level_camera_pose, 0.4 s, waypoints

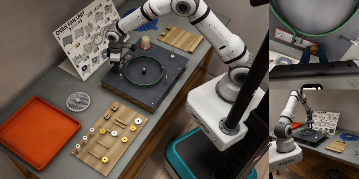R -88 1083 996, 0 100 0, -8 0 -100, 23. Base. Camera 1170, 0 79 61, 100 0 0
R478771499500600500492500400023 B500500500

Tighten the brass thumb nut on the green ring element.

R478771499500600500560500420038
